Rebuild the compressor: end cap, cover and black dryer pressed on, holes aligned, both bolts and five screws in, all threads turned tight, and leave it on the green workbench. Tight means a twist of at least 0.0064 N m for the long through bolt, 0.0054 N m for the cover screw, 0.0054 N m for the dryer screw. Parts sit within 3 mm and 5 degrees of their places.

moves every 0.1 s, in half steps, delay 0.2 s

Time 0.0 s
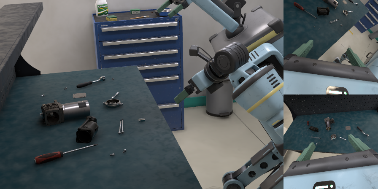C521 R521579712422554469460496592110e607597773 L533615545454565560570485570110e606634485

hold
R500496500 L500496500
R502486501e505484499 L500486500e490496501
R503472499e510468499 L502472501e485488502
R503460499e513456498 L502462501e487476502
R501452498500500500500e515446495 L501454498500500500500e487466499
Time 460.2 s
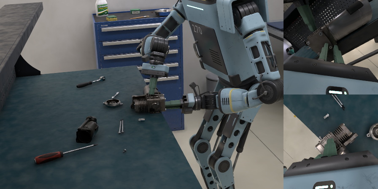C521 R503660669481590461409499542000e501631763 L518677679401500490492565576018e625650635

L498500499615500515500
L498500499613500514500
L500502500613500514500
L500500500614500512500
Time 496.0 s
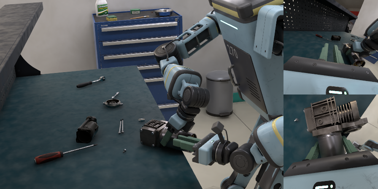C521 R518674584459586530558499581069e522612641 L523645526419500558558500581017e619592471

hold
hold
R504486498505500503500
hold
hold
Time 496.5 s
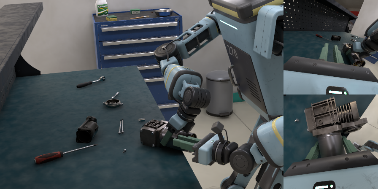C521 R518674584458585531558499581069e523612640 L523645525419500558558500581017e619592471

hold
R504486498505500503500
hold
hold
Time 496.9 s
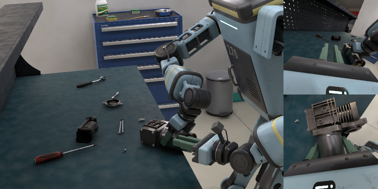C521 R518674584457585532559499581069e523612640 L523645525419500558558500581017e619592471

hold
hold
R502502501498500496514
hold
hold
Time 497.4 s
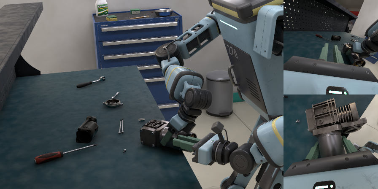C521 R518673584457584533559499581071e523612639 L523645525419500558558500581017e619592471

hold
hold
hold
hold
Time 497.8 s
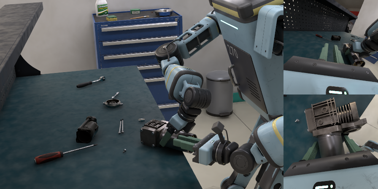C521 R519673584458585532559499581083e523612640 L523645525419500558558500581017e619592471

R501460503489500484500e471468525
R499422506479498469519e446436552
R483416529480498474500e440422569
R466434557489498484500e448430579
